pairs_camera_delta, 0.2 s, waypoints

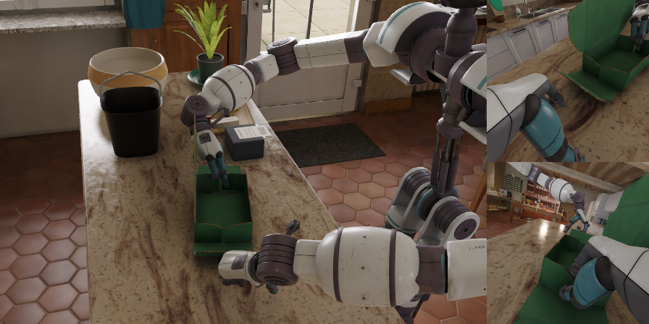R -60 60 1557, 31 92 23, 7 22 -97, 0, tips 23 47 153, 25 67 155, 9 56 77. L 12 287 1200, 20 58 79, 93 14 -33, 68, tips 21 3 153, 21 -118 155, 9 -55 93. Base. Camera 938, 3 -84 -55

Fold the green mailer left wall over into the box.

R: position x=+0 y=+13 z=+9 rotation rx=+0.6 ry=+1.1 rz=-1.7 thumb thumb_x=-1 thumb_y=+7 thumb_z=-2 index index_x=+1 index_y=-8 index_z=-3 middle middle_x=+0 middle_y=-1 middle_z=+2 | L: position x=-7 y=+4 z=+28 rotation rx=+3.1 ry=+0.5 rz=+1.2 grip=-2 thumb thumb_x=+0 thumb_y=-2 thumb_z=+0 index index_x=+0 index_y=+1 index_z=+0 middle middle_x=+0 middle_y=+0 middle_z=-1 | base forward=+0 left=+0 turn_left=+0.0
